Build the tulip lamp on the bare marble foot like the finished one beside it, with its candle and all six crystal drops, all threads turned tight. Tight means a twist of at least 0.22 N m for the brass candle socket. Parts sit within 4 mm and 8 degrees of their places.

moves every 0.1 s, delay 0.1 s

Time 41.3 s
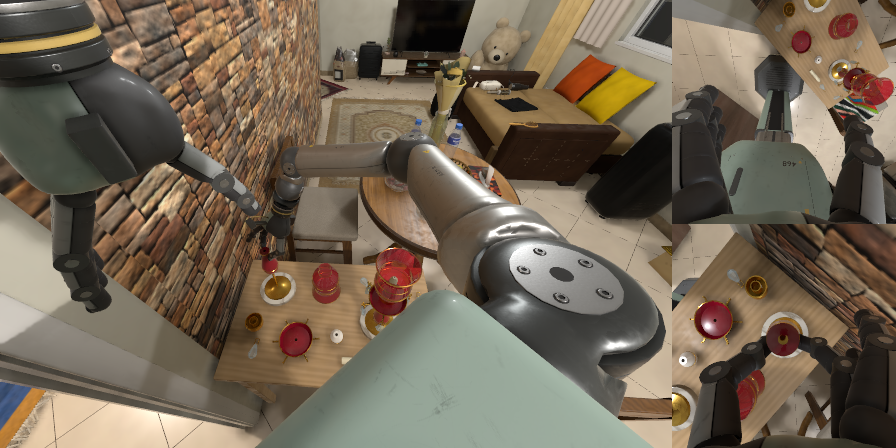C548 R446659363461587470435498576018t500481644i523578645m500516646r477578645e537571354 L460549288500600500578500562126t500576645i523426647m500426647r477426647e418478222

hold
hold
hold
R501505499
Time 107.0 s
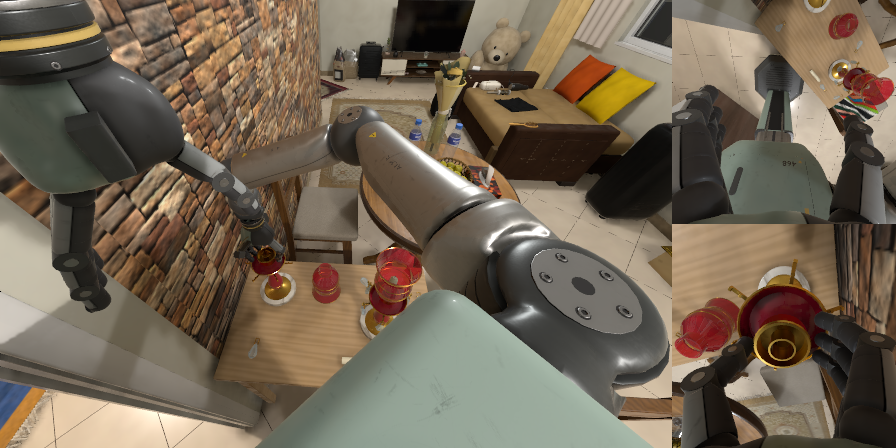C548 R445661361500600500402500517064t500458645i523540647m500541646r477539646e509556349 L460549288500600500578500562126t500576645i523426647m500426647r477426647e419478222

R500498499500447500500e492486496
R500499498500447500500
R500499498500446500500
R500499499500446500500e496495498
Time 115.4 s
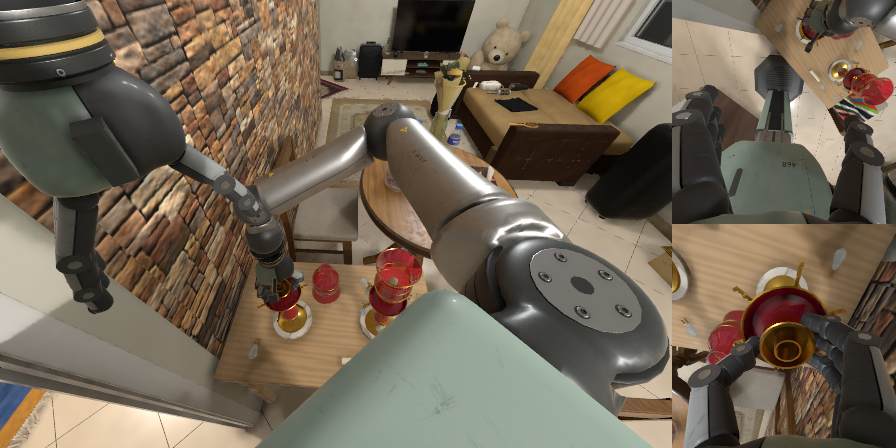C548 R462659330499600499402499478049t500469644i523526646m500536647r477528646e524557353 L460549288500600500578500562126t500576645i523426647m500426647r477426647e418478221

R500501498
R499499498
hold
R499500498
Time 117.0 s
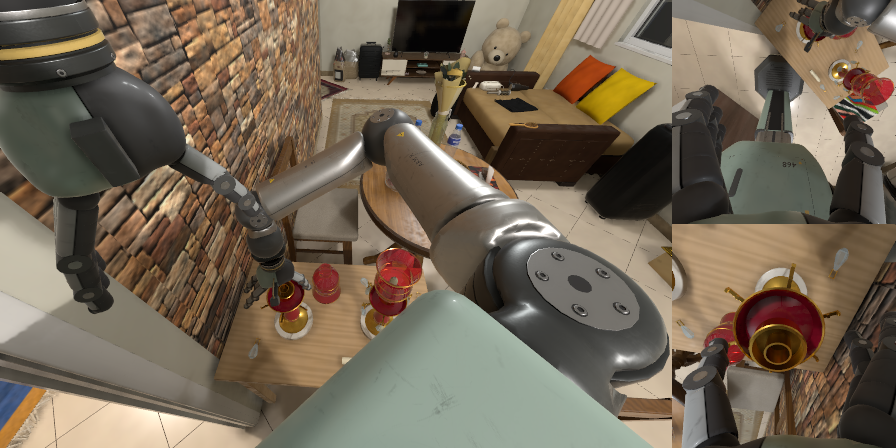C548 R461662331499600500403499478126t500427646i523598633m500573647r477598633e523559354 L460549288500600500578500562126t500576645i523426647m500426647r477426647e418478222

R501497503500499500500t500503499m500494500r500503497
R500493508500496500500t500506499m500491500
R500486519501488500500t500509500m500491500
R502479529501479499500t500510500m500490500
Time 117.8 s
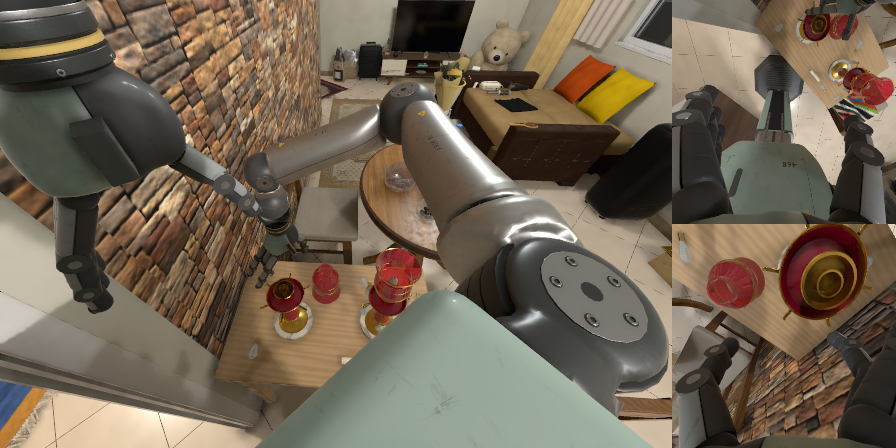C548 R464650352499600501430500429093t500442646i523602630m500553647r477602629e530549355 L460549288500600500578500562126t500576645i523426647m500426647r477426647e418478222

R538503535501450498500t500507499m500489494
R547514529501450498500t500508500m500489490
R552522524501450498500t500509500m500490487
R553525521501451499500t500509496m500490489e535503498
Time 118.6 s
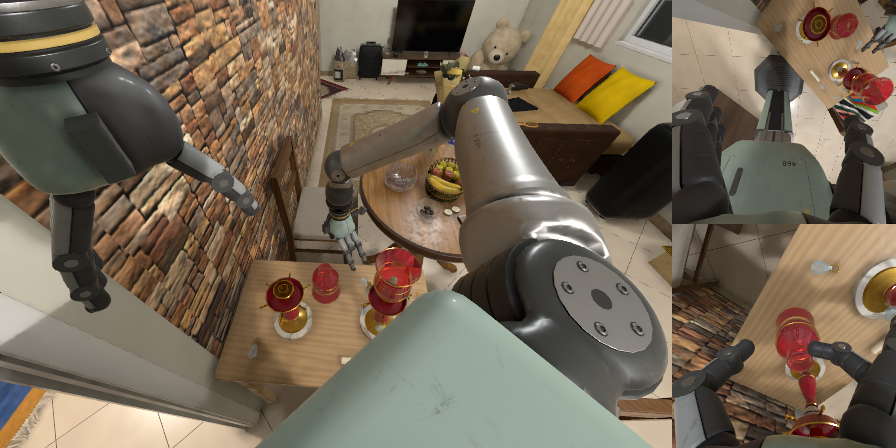C548 R504667375499600502564502423051t500461637i523602630m500530631r477602629e557547354 L460549288500600500578500562126t500576645i523426647m500426647r477426647e418478221

R539548499499450498500t500506498m500495498r500499501e526541492
R532551492499450499500t500507502i500496503m500484494r500497503e519541492
R525550488499452499500t500497501i500501500m500501500r500501500e507534494
R520552484499453499500t500499497m500505502r500501499e498531496
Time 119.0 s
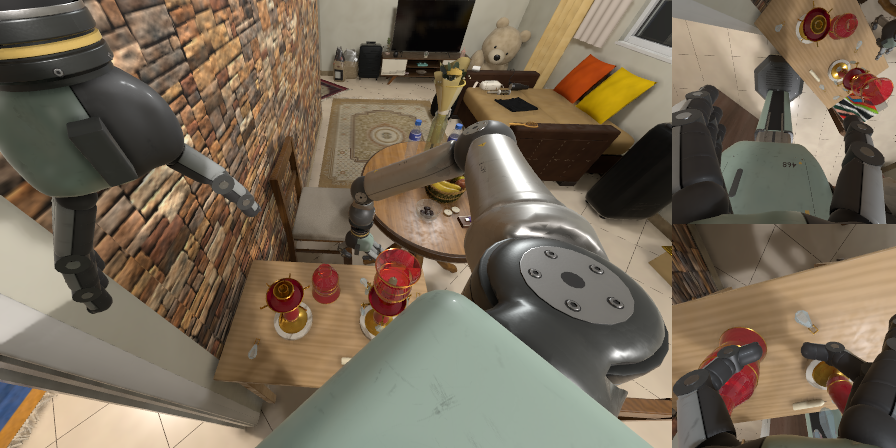C548 R520688374500600501599500486033t500470632i523600631m500521628r477601630e568563351 L460549288500600500578500562126t500576645i523426647m500426647r477426647e417478222

R513545486499460500500t500500497r500501499
R509536489500469500500r500501499
R505523494500481500500r500502498
R502512497500491500500r500503497
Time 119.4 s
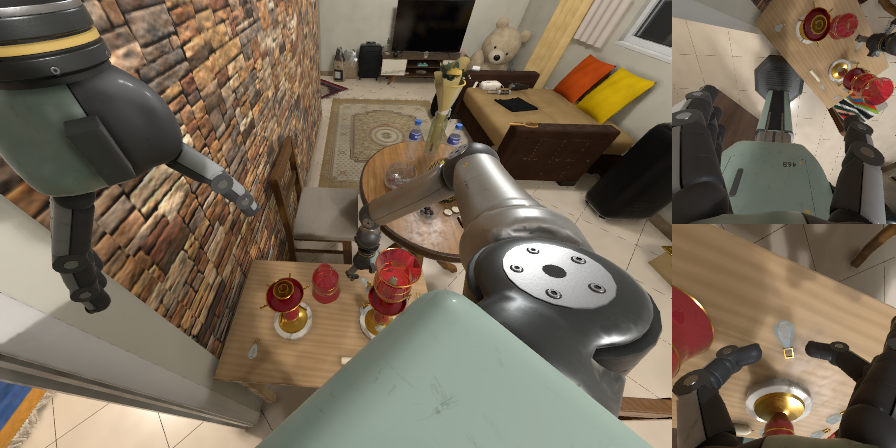C548 R526707369501600500592499539042t500469629i523602629m500528630r477601631e566574350 L460549288500600500578500562126t500576645i523426647m500426647r477426647e417478222

R501504498500496500500
hold
hold
R499498499
hold
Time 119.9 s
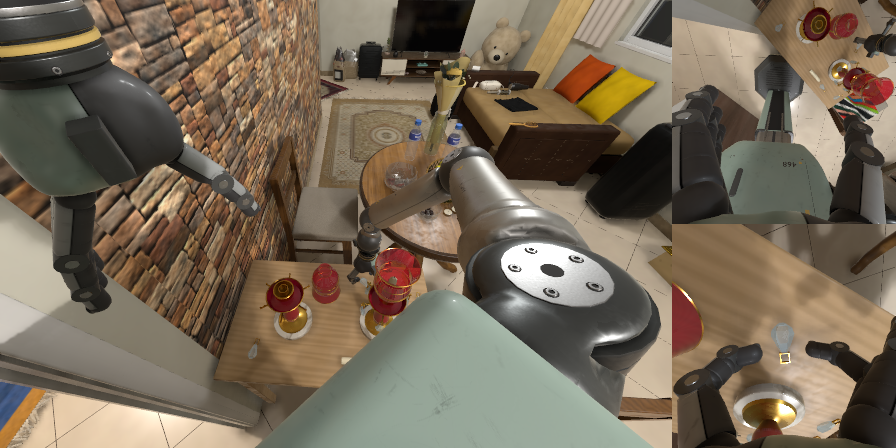C548 R526709369501600500590499544041t500470629i523602629m500529630r477600631e564576350 L460549288500600500578500562126t500576645i523426647m500426647r477426647e417478222

hold
hold
R499498499
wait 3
R500504498t500501500m500499500
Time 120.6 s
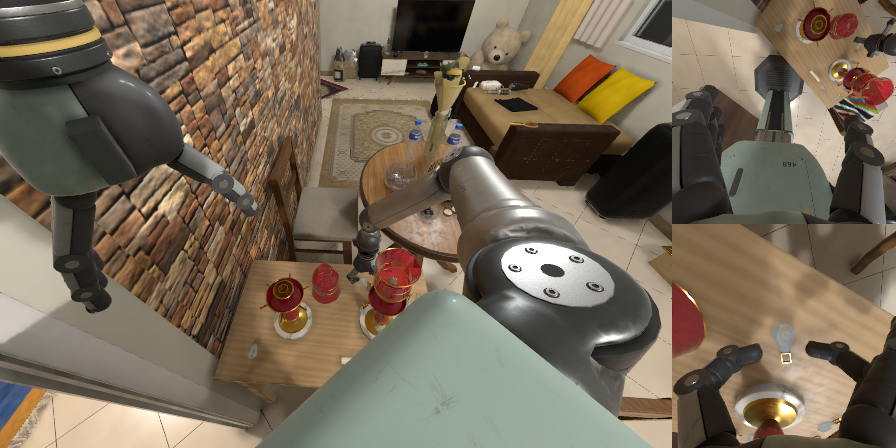C548 R525709369501600500590499544041t500470629i523602629m500529630r477600631e564575350 L460549288500600500578500562126t500576645i523426647m500426647r477426647e417478222

R500509498
R501513498500499500500
R501515498t500501500
R501512498
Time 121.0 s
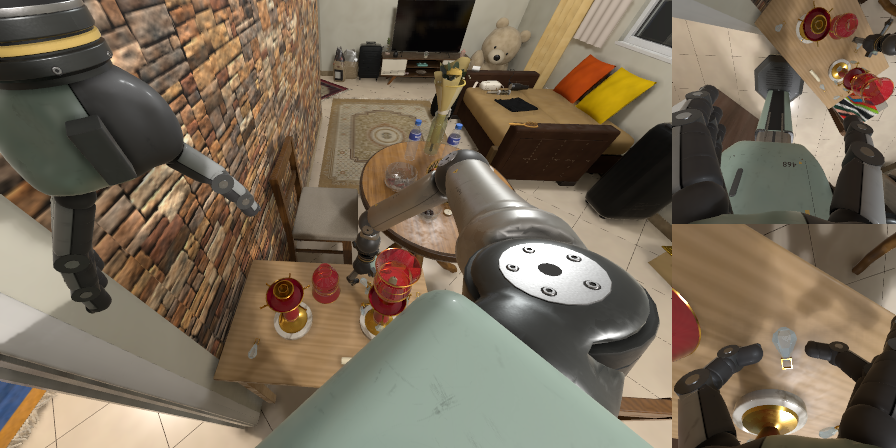C548 R526713369501600500589499545040t500470629i523602629m500528630r477600631e562578350 L460549288500600500578500562126t500576645i523426647m500426647r477426647e417478222

R500507499
hold
hold
hold
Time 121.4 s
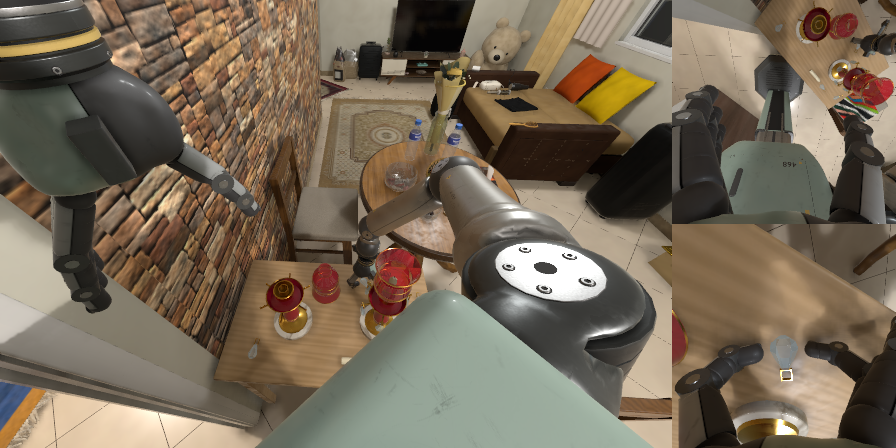C548 R526716369501600500589499545039t500471629i523602629m500528630r477600631e560581349 L460549288500600500578500562126t500576645i523426647m500426647r477426647e418478222

R500500499t500503500m500497500r500502498
Rt500505500m500495500
Rm500495500
Rt500504500m500495500
Rm500495500
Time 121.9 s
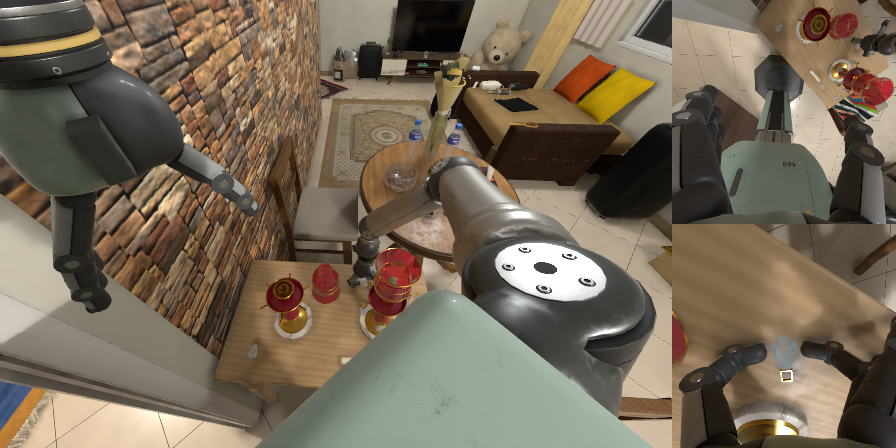C548 R526717369501600500589499545031t500474629i523602629m500523630r477600632e560581349 L460549288500600500578500562126t500576645i523426647m500426647r477426647e418478222

Rt500503500m500495500
Rt500503500m500495500
Rt500499500m500499500
R500500499t500500499i500499501m500497499r500502498
Rt500502498i500494505m500495497r500498501
Rm500496498r500496503
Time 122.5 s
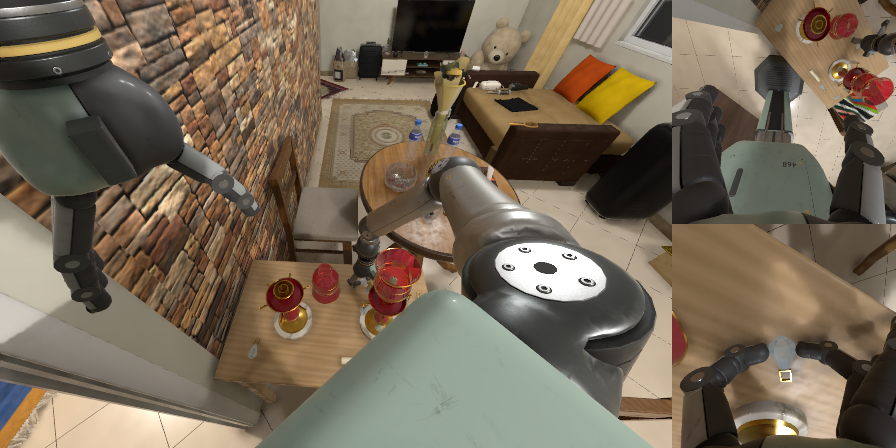C548 R526717369501600500589499545025t500476629i523602629m500519631r477599632e560581349 L460549288500600500578500562126t500576645i523426647m500426647r477426647e418478222

Rt500504499i500494505m500495498r500496503
Ri500494505r500496503
R499499498i500494505
R499497498i500493505m500495499r500497502
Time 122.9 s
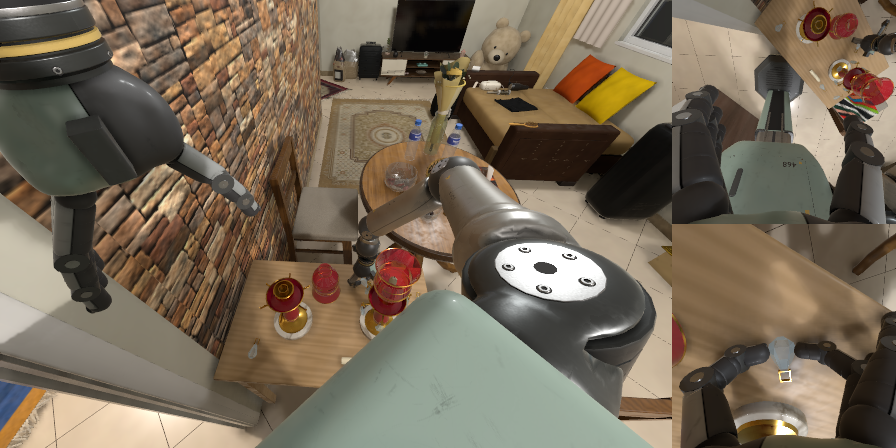C548 R526717369501600500589499545023t500477629i523596635m500517630r477595636e560581349 L460549288500600500578500562126t500576645i523426647m500426647r477426647e418478222

R499493498t500503499i500496503
R498483498500499501500t500503499r500499501
R497471498500498501500t500504499i500498501m500496499
R493457495500496501500i500499501m500495498
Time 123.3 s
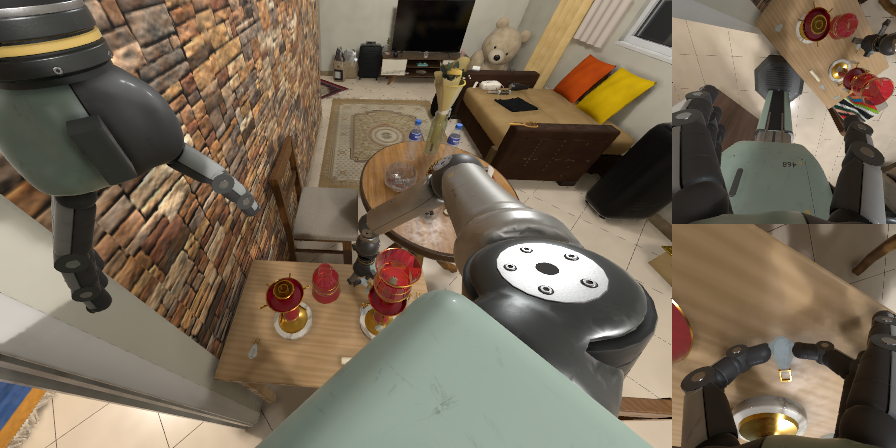C548 R526713368501600500589499546020t500478629i523591638m500516630r477589640e562578349 L460549288500600500578500562126t500576645i523426647m500426647r477426647e418478222

R489448493501495500500i500499501
R482444492500493500500i500498501
R475444492500492500500i500501500
R466449492499492499500e489479506
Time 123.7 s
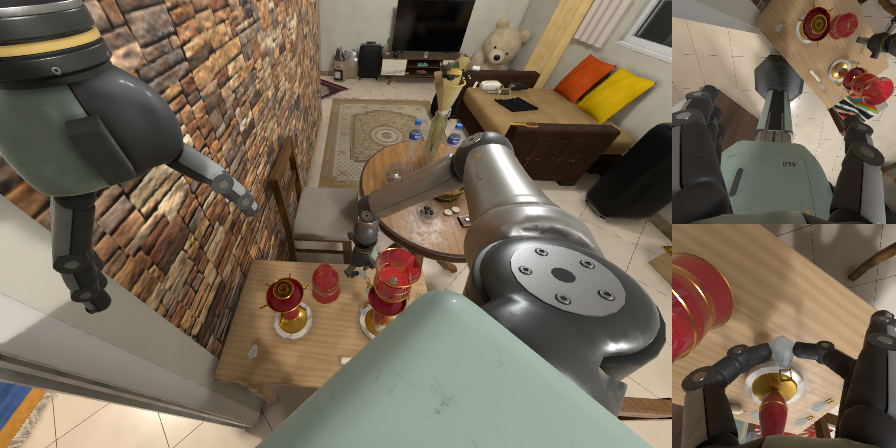C548 R520693366500600501585500552019t500479629i523590640m500516630r477591639e569567350 L460549288500600500578500562126t500576645i523426647m500426647r477426647e417478222

R458454491498492499500e474480510
R451462490496492499500
R447467490495492499500
R444475489495492499500
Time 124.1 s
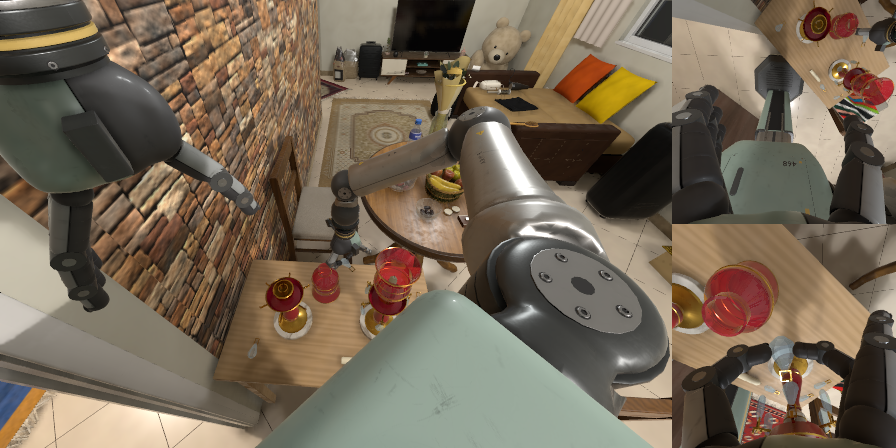C548 R503672363500600498578501562019t500479629i523589640m500516630r477591639e561557353 L460548288500600500578500562126t500576645i523426647m500426647r477426647e418478222

R439480488495492499500
R437484487494492498500
R437486487494493498500
R438491486494493499500
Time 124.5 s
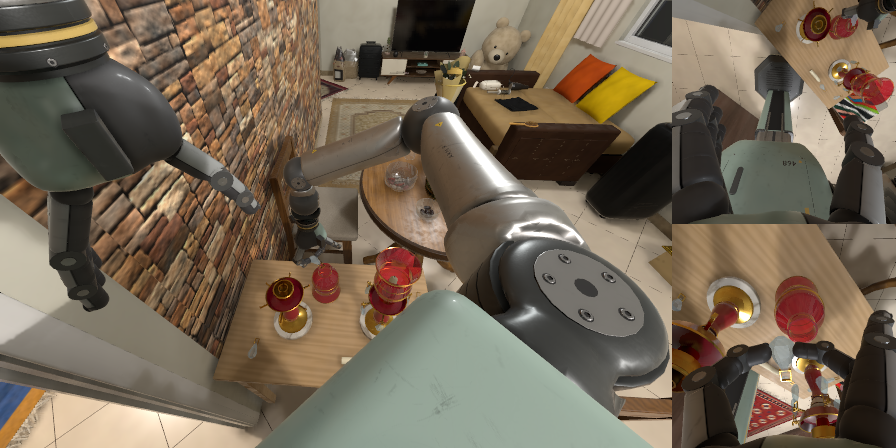C548 R478663358503600490570505571019t500479629i523590640m500516630r477591639e538555355 L460548288500600500578500562126t500576645i523426647m500426647r477426647e418477221

R439496483495493500500
R442502481496493500500
R447507480496494500500
R459511483498495500500
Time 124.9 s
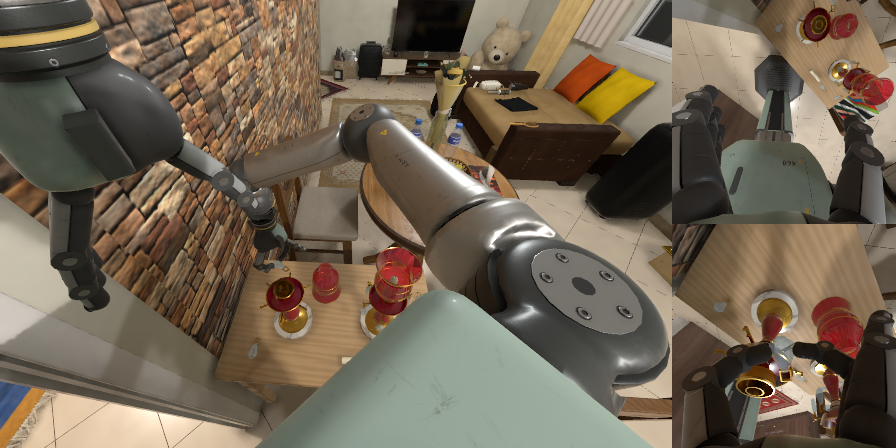C548 R451661352506598483562510578019t500479629i523590640m500516630r477591639e511557350 L460548288500600500578500562126t500576645i523426647m500426647r477426647e419477222

R470512487499496501500
R484509493500497501500
R495506497
hold
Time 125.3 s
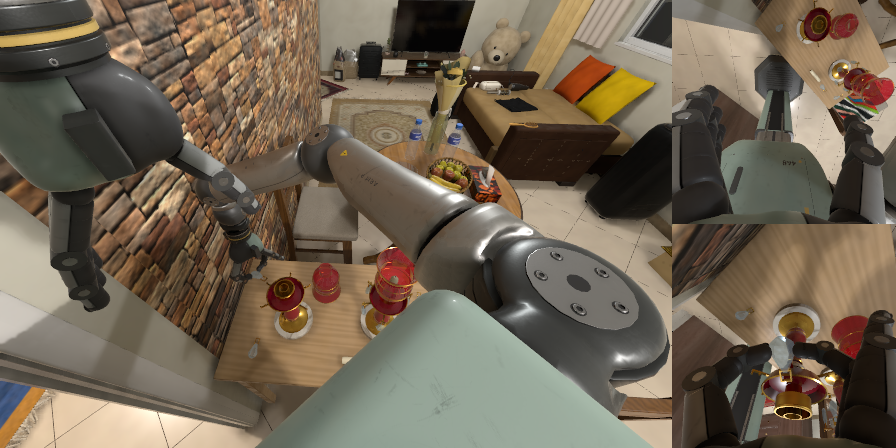C548 R438666347507598481557512581019t500479629i523590640m500516630r477591639e497561342 L460548288500600500578500562126t500576645i523426647m500426647r477426647e419477222

hold
hold
R500499499
hold
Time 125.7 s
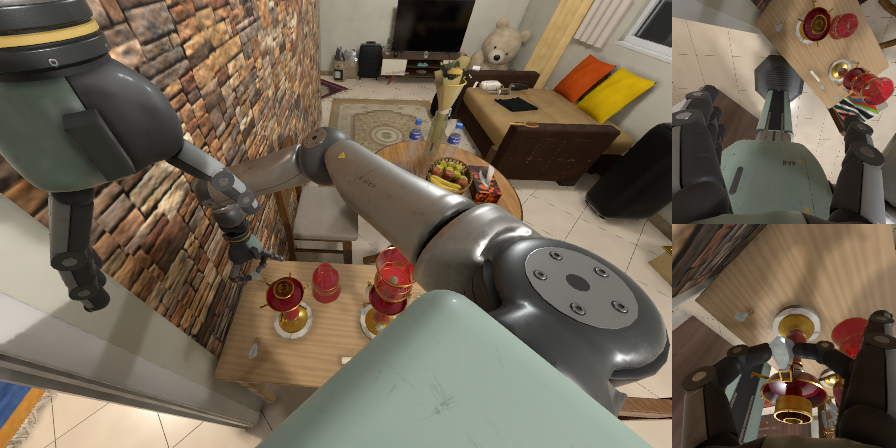C548 R437667347507598481557512582019t500479629i523590640m500516630r477591639e496562342 L460548288500600500578500562126t500576645i523426647m500426647r477426647e419477222

R501502499502500499500
R502505500503500498500
R503509500505500497500
R503511500506501496500
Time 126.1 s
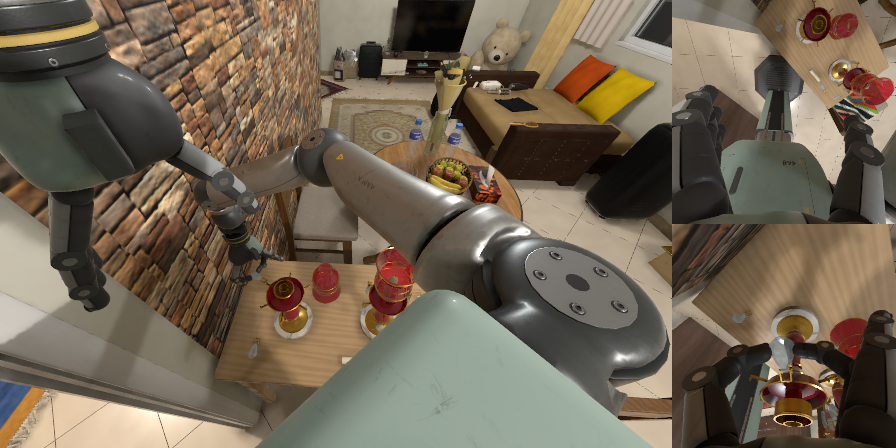C548 R437668348508598484557509582019t500479629i523590640m500516630r477591639e495562341 L460548288500600500578500562126t500576645i523426647m500426647r477426647e419477222

R502512499504501497500
R502510499502500499500
R503511498
R504512498
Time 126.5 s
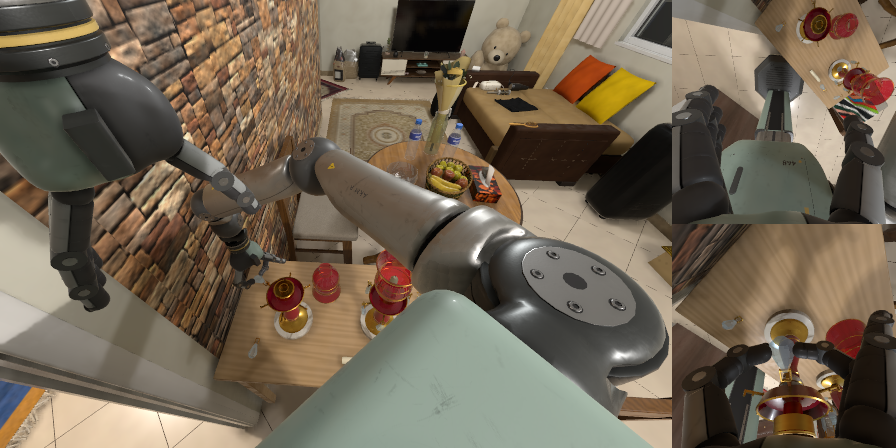C548 R439674348512599489558502582019t500479629i523590640m500516630r477591639e492565339 L460548288500600500578500562126t500576645i523426647m500426647r477426647e419477222

R504511497
R503508497
R502503498
hold
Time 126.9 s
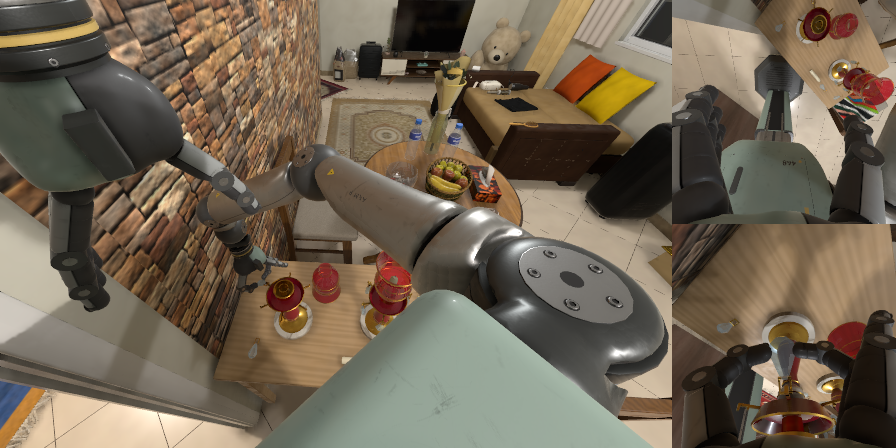C548 R440678347512599489558502582020t500479629i523590640m500516630r477591639e492568338 L460548288500600500578500562126t500576645i523426647m500426647r477426647e419477222

hold
hold
hold
R502500499
hold
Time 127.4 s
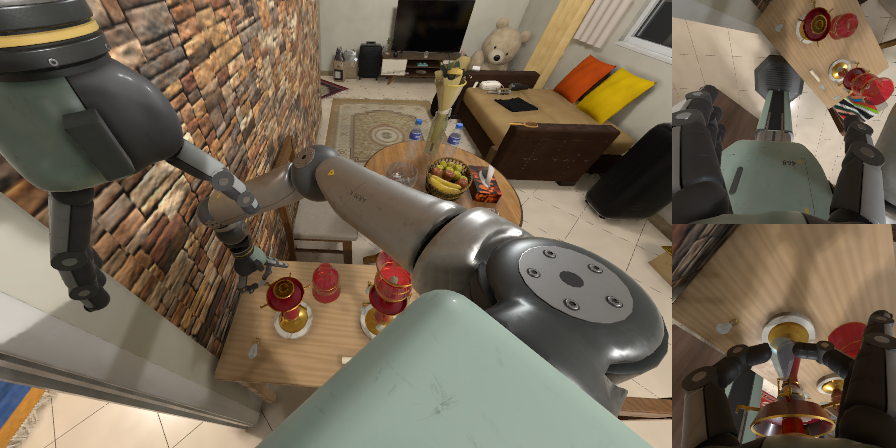C548 R440679347512599489558502582020t500479629i523590640m500516630r477591639e492568339 L460548288500600500578500562126t500576645i523426647m500426647r477426647e419477222

hold
hold
Rt500502500i500501499m500497499
Rt500499500i500501500m500499500
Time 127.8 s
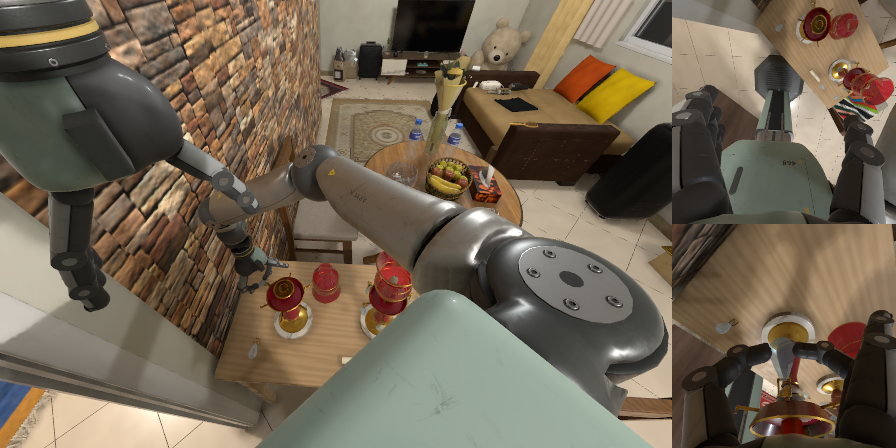C548 R440679347512599489558502582020t500479629i523590640m500516630r477591639e492568339 L460548288500600500578500562126t500576645i523426647m500426647r477426647e419477222

Rm500501500
Ri500501499
Rt500499500m500502500
Rt500498500m500502500
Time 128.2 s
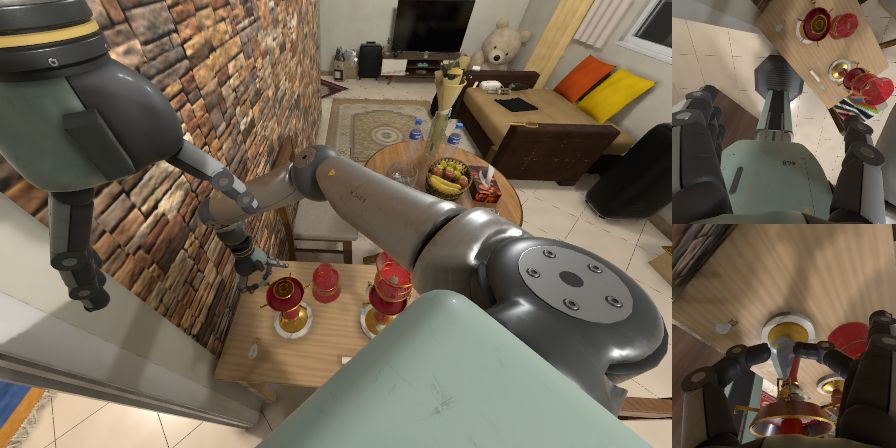C548 R440679347512599489558502582021t500478629i523589639m500517631r477591639e492568339 L460548288500600500578500562126t500576645i523426647m500426647r477426647e419477222

Rt500495500i500501500m500506500
Rt500492500i500507495m500509500r500506495
Rt500492501i500509493m500510500r500509493
Rt500495500i500509493r500508494
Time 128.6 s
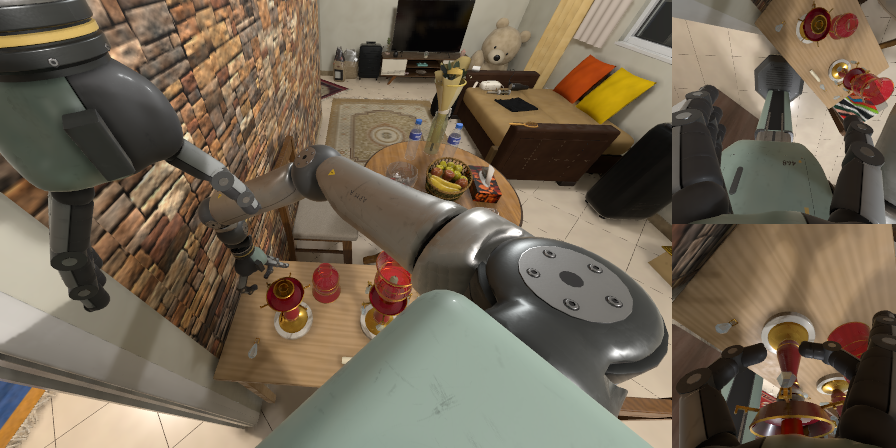C548 R440679347512599489558502582033t500473629i523593637m500524631r477592638e492568339 L460548288500600500578500562126t500576645i523426647m500426647r477426647e419477222

Ri500507494r500507494
Rr500504496
Ri500502498r500504497
Ri500503497
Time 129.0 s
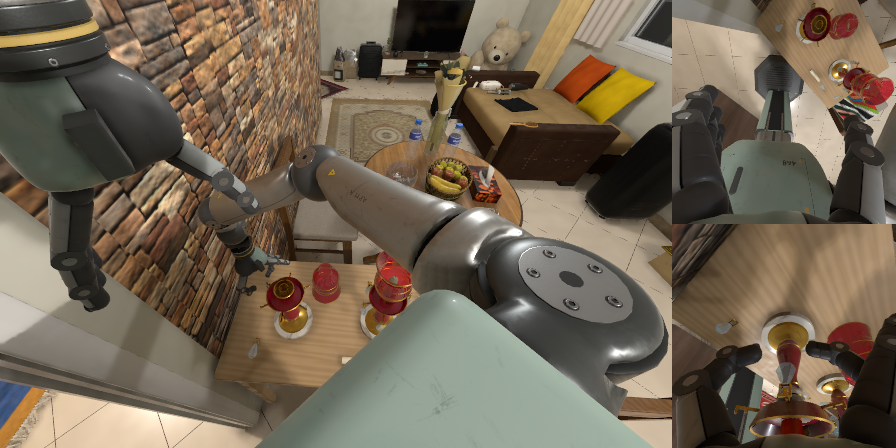C548 R440679347512599489558502582042t500469629i523600632m500529631r477600631e492568339 L460548288500600500578500562126t500576645i523426647m500426647r477426647e419477222

hold
hold
R500496497i500504496
R498490495500501500500
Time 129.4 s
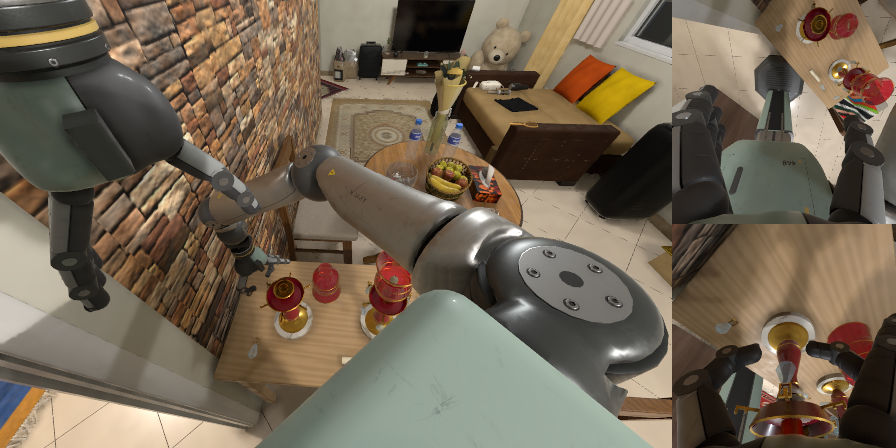C548 R440679347512599489558502582042t500469629i523600632m500529631r477602629e492568339 L460548288500600500578500562126t500576645i523426647m500426647r477426647e419477222

R495480490501502500500i500503498
R492469484503504501500
R488457479505506503500
R485448475506508505500e504465506
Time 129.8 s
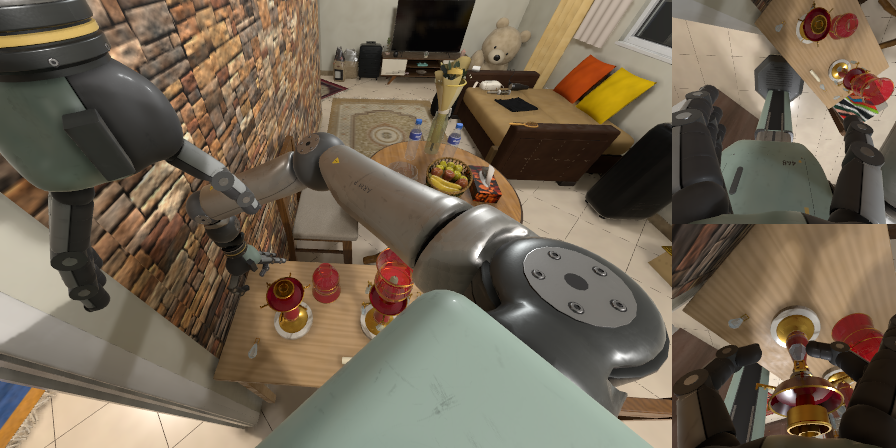C548 R437669342510599492562500579042t500469629i523602630m500529631r477602629e493563340 L460548288500600500578500562126t500576645i523426647m500426647r477426647e419477222

R485451471508509507500e503462503
R486459466509509509500e503471501
R489478462509510510500
R491496457508511511500
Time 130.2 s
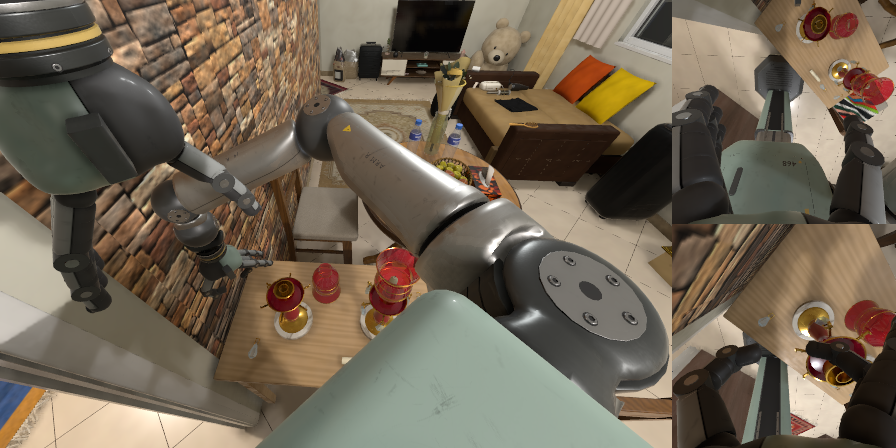C548 R430650329498600503572499570042t500469629i523602629m500529631r477602629e496549343 L460548288500600500578500562126t500576645i523426647m500426647r477426647e418477222

R494514451506511510500
R496528447504513508500
R497535449501515506500
R498540452498518504500
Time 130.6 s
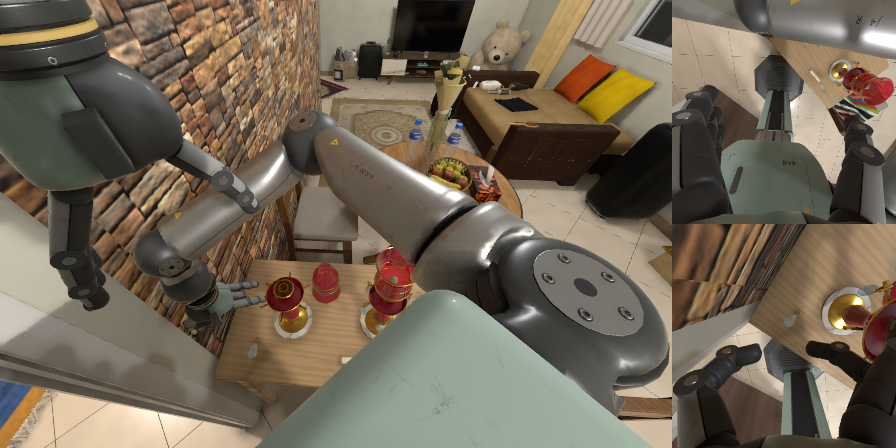C548 R427658308487598513583504555042t500469629i523602629m500529631r477602629e490554339 L460548288500600500578500562126t500576645i523426647m500426647r477426647e419477222

R498543464496520501500
R499550476494521499500
R501555488493522497500
R503559498493523496500e503547484
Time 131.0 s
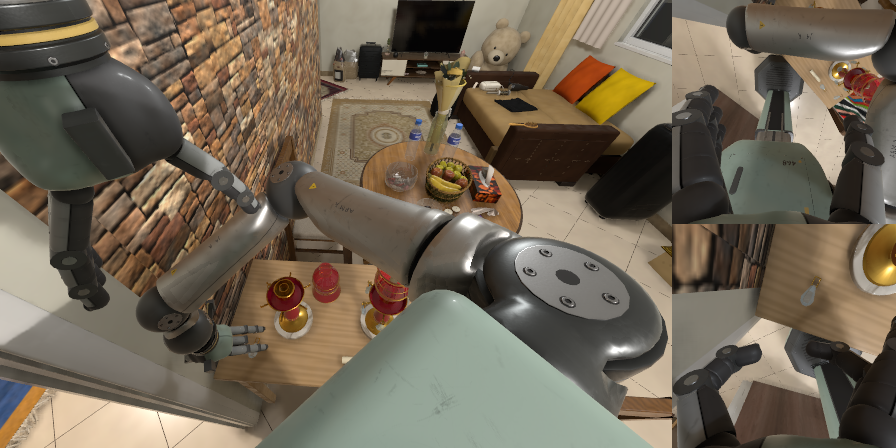C548 R426678295490599510596507527042t500469629i523602629m500529631r477602629e482571330 L460548288500600501578500562126t500576645i523426647m500426647r477426647e419477222

R506555508493523496500e508543487
R511546516494522496500
R514536520496519497500
R515526520498514498500
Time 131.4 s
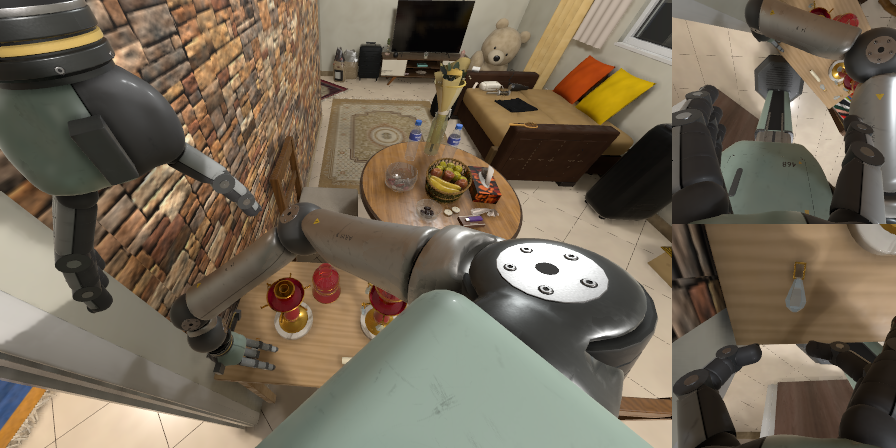C548 R429702300499600502600501493042t500469629i523602629m500529631r477602629e485589325 L460549288500600500578500562126t500576645i523426647m500426647r477426647e419478222

R511518515499509499500
R506511508500505500500
R502505502
R501501500500501500500
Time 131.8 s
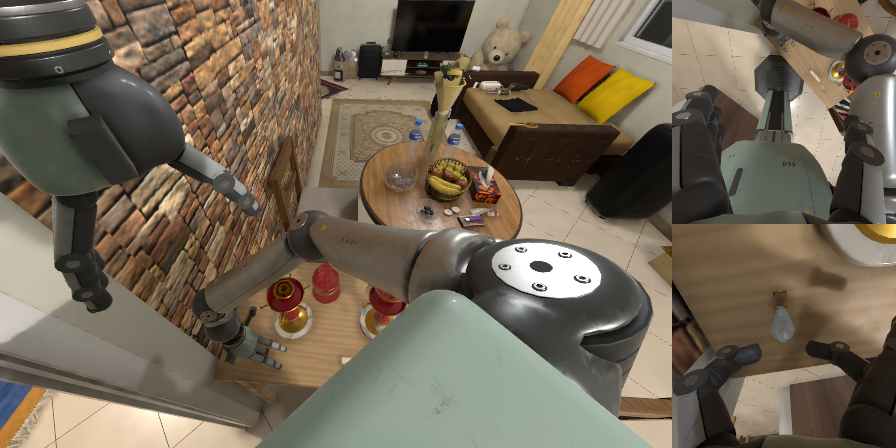C548 R433709305501600501598499481042t500469629i523602629m500529631r477602629e488594325 L460549288500600500578500562126t500576645i523426647m500426647r477426647e418478222

hold
hold
hold
hold
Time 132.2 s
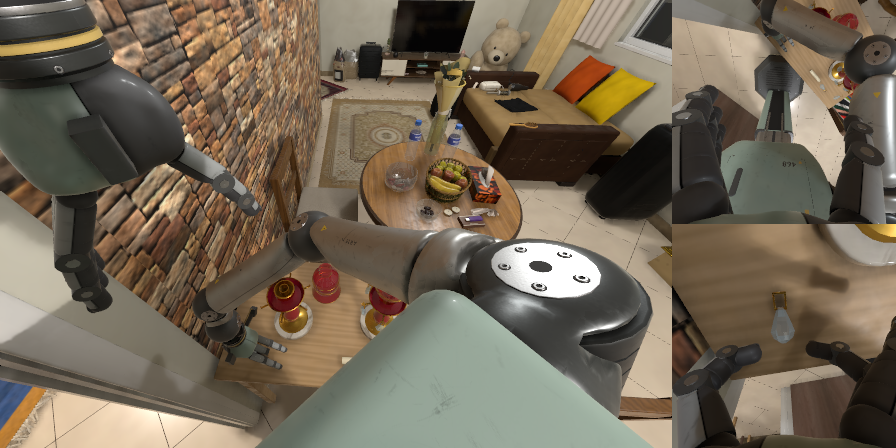C548 R433709305501600500598499481042t500469629i523602629m500529631r477602629e489595325 L460549288500600501578500562126t500576645i523426647m500426647r477426647e418478222

hold
hold
hold
hold
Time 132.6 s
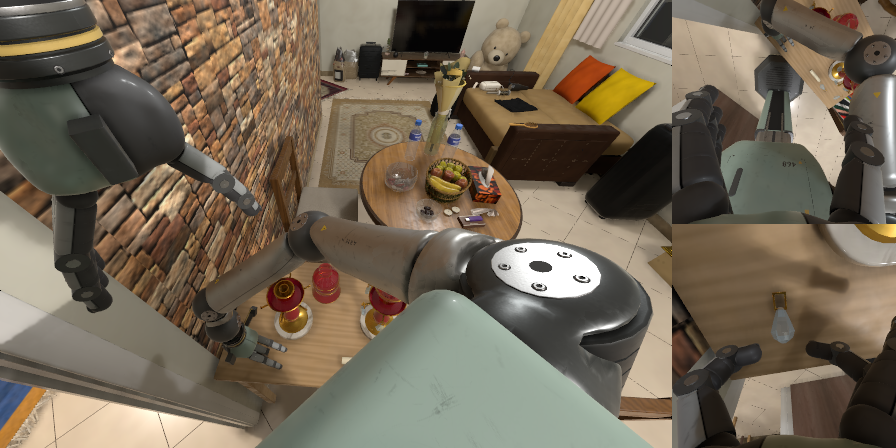C548 R433709305501600500598499481042t500469629i523602629m500529631r477602629e489595325 L460549288500600500578500562126t500576645i523426647m500426647r477426647e418478222

hold
hold
hold
hold
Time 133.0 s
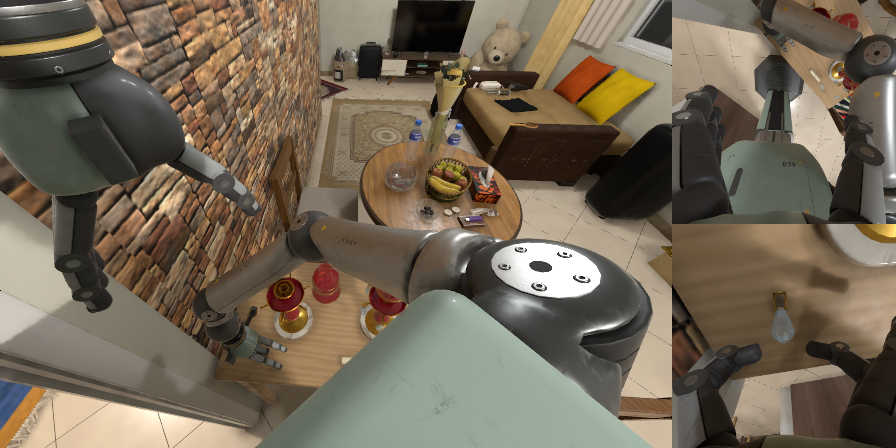C548 R433709305501600501598499481042t500469629i523602629m500529631r477602629e489595325 L460549288500600500578500562126t500576645i523426647m500426647r477426647e418478222

hold
hold
hold
hold
